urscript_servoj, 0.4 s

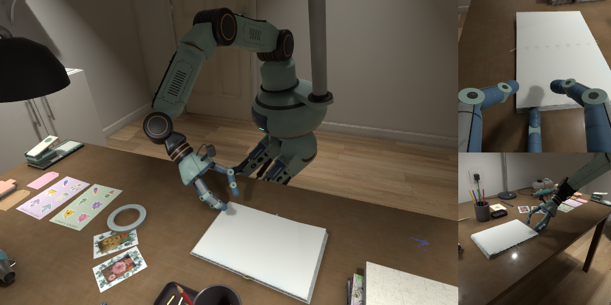R joints -33 58 65 50 64 -3, 387 505 38, -45 61 -65, 89 25 -38, 50, tips 0 -33 146, 29 17 147, -28 16 146. Torso joints 193. Camera 559 1021 517, -29 -80 -52, -93 37 -5
servoj([-0.5731, 1.0049, 1.1368, 0.8781, 1.1155, -0.0515])
rq_move(166)
set_thumb([0.000, -0.033, 0.146])
set_index([0.029, 0.017, 0.147])
set_middle([-0.028, 0.016, 0.146])
set_torso([0.193])

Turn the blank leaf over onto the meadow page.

servoj([-0.5820, 1.0001, 1.1449, 0.8824, 1.1073, -0.0491])
rq_move(164)
set_thumb([0.000, -0.033, 0.147])
set_index([0.029, 0.016, 0.147])
set_middle([-0.028, 0.017, 0.147])
